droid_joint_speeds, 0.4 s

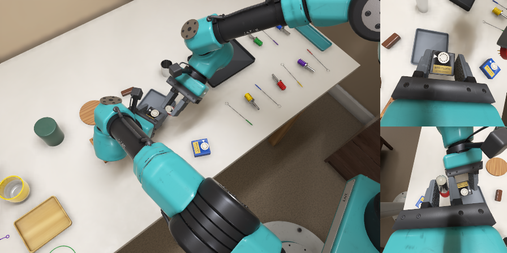R joints -4 47 83 51 48 64, 697 -71 160, 17 82 -54, 99 -16 7, 23. L joints -11 69 56 44 58 75, 760 -63 71, -3 -83 -55, -100 3 2, 50. Camera 481 272 872, 18 -41 -90, -86 -51 5

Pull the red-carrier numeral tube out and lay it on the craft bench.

[-0.15, 0.00, 0.10, -0.89, -0.26, 0.57, 1.00, -0.02, 0.04, -0.03, 0.01, -0.05, 0.02, 0.58]
